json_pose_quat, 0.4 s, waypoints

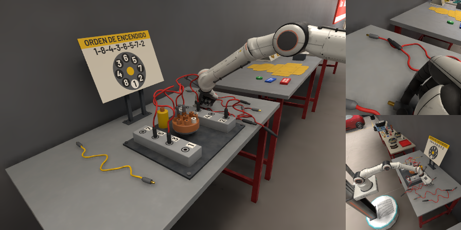R 908 -222 823, 42 4 -91, 10 -99 0, 1, tips 25 50 154, 26 79 157, 9 65 86, -14 61 77, -32 60 70. Base. Camera 247 737 1328, 61 -67 -43, -76 -64 -7
{"arm": {"position": [0.908, -0.222, 0.823], "rotation": [0.012, -0.976, -0.049, -0.213], "gripper": 0.001, "thumb": [0.025, 0.050, 0.154], "index": [0.026, 0.079, 0.157], "middle": [0.009, 0.065, 0.086], "ring": [-0.014, 0.061, 0.077], "little": [-0.032, 0.060, 0.070]}, "base": [0.000, 0.000, 0.000]}

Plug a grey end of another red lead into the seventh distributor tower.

{"arm": {"position": [0.907, -0.222, 0.822], "gripper": 0.000, "thumb": [0.025, 0.054, 0.152], "index": [0.027, 0.074, 0.154], "middle": [0.009, 0.064, 0.086], "ring": [-0.014, 0.061, 0.078], "little": [-0.031, 0.060, 0.071]}}
